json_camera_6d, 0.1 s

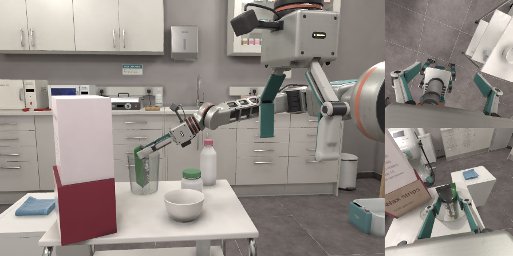R -169 83 1003, -88 47 2, -7 -16 99, 46. L 143 28 417, 0 99 15, -22 -15 97, 144. Camera 376, 0 -99 -15
{"right": {"position": [-0.169, 0.083, 1.003], "rotation": [-0.468, -0.868, -0.168, -0.066, -0.156, 0.986], "gripper": 0.046}, "left": {"position": [0.143, 0.028, 0.417], "rotation": [-0.976, 0.032, -0.214, -0.217, -0.147, 0.965], "gripper": 0.144}}

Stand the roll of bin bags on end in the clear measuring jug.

{"right": {"position": [-0.169, 0.084, 1.003], "rotation": [-0.473, -0.865, -0.167, -0.065, -0.154, 0.986], "gripper": 0.060}, "left": {"position": [0.143, 0.028, 0.417], "rotation": [-0.976, 0.032, -0.214, -0.216, -0.147, 0.965], "gripper": 0.144}}
